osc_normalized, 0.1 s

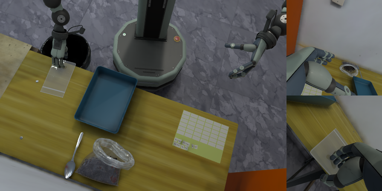R 393 -419 710, 10 -2 -99, 98 -16 10, 36, tips 13 16 105, 18 65 105, 3 64 105, -10 63 102. L 504 204 1038, 9 -94 -32, -99 -12 8, 81, tips 13 10 103, 18 -89 104, 3 -89 105, -11 -90 102. Camera 890 -102 1715, -34 5 -94, -5 100 7

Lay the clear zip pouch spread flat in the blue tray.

[-0.017, 0.007, -0.011, -0.013, -0.112, 0.002, 0.15, 0.000, 0.000, 0.000, 0.000, -0.008, 0.000, 0.000, 0.000, 0.000, 0.000, 0.000, 0.000, 0.000, 0.000, 0.000, 0.000, 0.000, 0.000, -1.00, 0.000, 0.000, 0.000, 0.000, 0.000, 0.000, 0.000, 0.000, 0.000, 0.000, 0.000, 0.000]
